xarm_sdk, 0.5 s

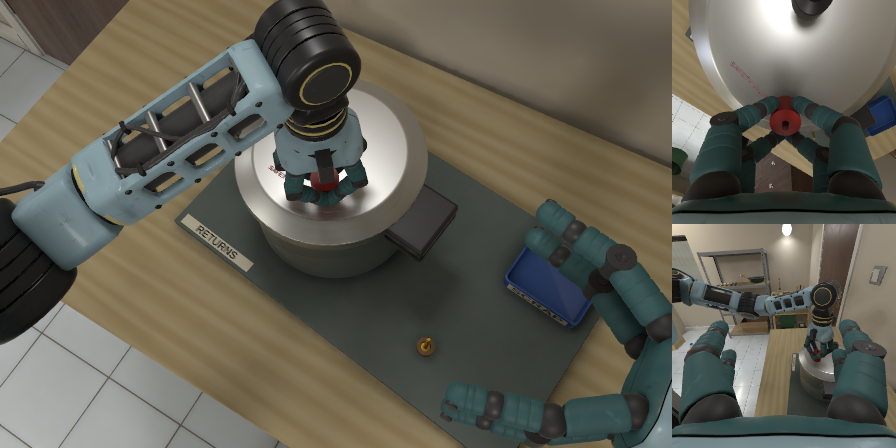R 475 -90 436, -1 100 -7, 100 1 -4, 112, tips 19 -66 131, 19 66 131, -19 66 131, -19 -66 131. L 587 133 212, 0 0 -100, 67 -74 0, 12, tips 19 15 130, 19 -13 131, -19 -3 129, -19 4 129. Base. Camera 344 -61 807, 32 24 -92, 52 -86 -5
right.set_servo_cartesian([475.1, -90.2, 436.5, -148.5, -85.3, 58.9])
right.set_gripper_position(850)
right.move_thumb(18.6, -65.9, 131.2)
right.move_index(18.6, 65.7, 131.2)
right.move_middle(-18.6, 65.7, 131.2)
right.move_ring(-18.6, -65.7, 131.2)
left.set_servo_cartesian([587.2, 133.0, 211.9, -179.8, 0.0, 42.1])
left.set_gripper_position(90)
left.move_thumb(19.0, 15.4, 129.7)
left.move_index(18.6, -12.6, 130.6)
left.move_middle(-18.6, -2.7, 128.9)
left.move_ring(-18.6, 4.4, 129.3)
base.move(0.0, 0.0, 0.0)

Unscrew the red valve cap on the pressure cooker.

right.set_servo_cartesian([475.6, -90.2, 436.3, -149.1, -85.3, 59.5])
left.set_servo_cartesian([588.1, 133.3, 212.2, -179.8, 0.1, 42.1])
left.set_gripper_position(105)
left.move_thumb(18.0, 17.7, 131.0)
left.move_index(18.6, -12.1, 130.7)
left.move_middle(-18.6, -8.2, 130.8)
left.move_ring(-18.6, 8.2, 131.0)
